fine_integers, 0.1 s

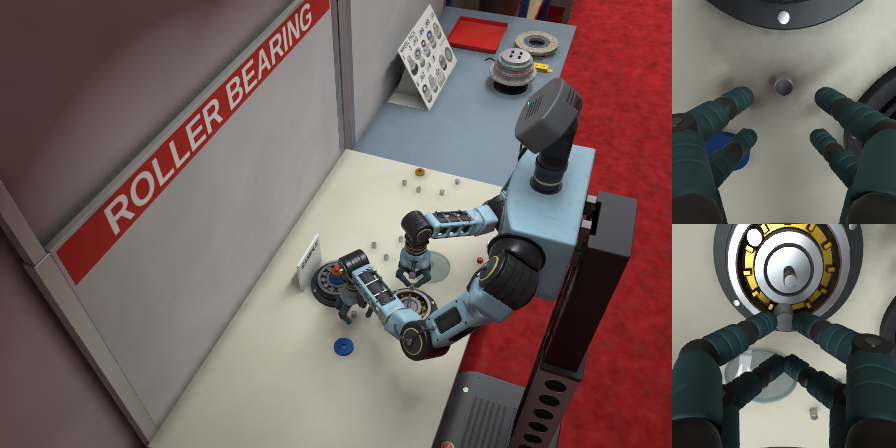R 338 -7 120, 1 0 -100, 98 22 0, 10, tips 19 -12 130, 19 14 130, -19 5 128, -19 -5 128. L 471 115 44, 0 0 -100, -72 -70 0, 43, tips 19 30 131, 19 -30 131, -19 -30 131, -19 30 131. Base. Camera 49 1047 1499, 31 -62 -72, -92 -40 -5
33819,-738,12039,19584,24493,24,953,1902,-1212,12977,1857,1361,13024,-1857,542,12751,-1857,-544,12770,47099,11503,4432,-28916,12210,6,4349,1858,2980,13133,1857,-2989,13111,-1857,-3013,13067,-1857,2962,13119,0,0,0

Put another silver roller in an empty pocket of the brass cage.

32018,106,12597,22039,22314,0,0,1802,88,12477,1957,-939,11924,-1857,-756,12051,-1857,776,12067,47093,11478,4440,-28913,12209,2,4391,1858,2961,13130,1857,-3052,13090,-1857,-3034,13065,-1857,2922,13084,-7,-6,0
